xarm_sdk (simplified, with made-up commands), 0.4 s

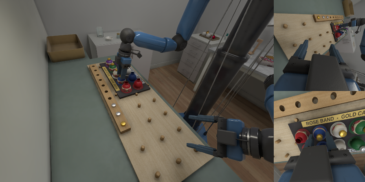R 467 -378 84, 17 -4 -99, -24 -97 0, 42. L 546 110 166, 12 -81 -58, -64 -51 57, 75. Base. Camera 836 130 511, -53 -53 -66, -74 67 7
right.set_servo_cartesian([466.8, -378.1, 83.6, -180.0, -9.9, -14.1])
right.set_gripper_position(382)
left.set_servo_cartesian([545.6, 109.9, 166.4, 135.4, -35.4, -21.7])
left.set_gripper_position(677)
base.move(0.0, 0.0, 0.0)

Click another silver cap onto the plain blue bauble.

right.set_servo_cartesian([473.0, -372.2, 105.6, -180.0, -9.9, -14.1])
left.set_servo_cartesian([545.4, 110.0, 166.6, 135.4, -35.4, -21.7])
base.move(0.0, -0.1, 0.0)
